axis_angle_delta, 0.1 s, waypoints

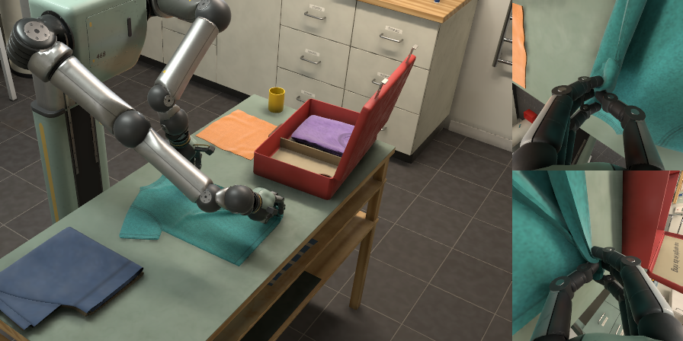R 698 36 37, -2 78 -62, -1 62 78, 0, tips 0 -7 145, 23 -1 146, 0 10 149, -23 -2 145. L 419 -7 70, -7 34 -94, 30 -89 -35, 0, tips 0 6 145, 23 -1 145, 0 -11 149, -23 1 145. Base. Camera 1439 -1213 1190, -44 69 -58, 82 57 5

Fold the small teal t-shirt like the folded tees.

right position: 0.1 0.3 0.0; rotation: -0.62 -0.78 -0.01 0.2; thumb: 0.0 0.1 -0.1; index: 0.0 0.6 0.1; middle: 0.0 -0.5 -0.3; ring: 0.0 0.7 0.2
left position: 0.1 -0.2 -0.2; rotation: -0.25 0.61 -0.75 0.6; thumb: 0.0 0.0 -0.1; index: 0.0 -0.5 0.1; middle: 0.0 0.5 -0.3; ring: 0.0 -0.7 0.1
base: 0.0 0.1 0.0
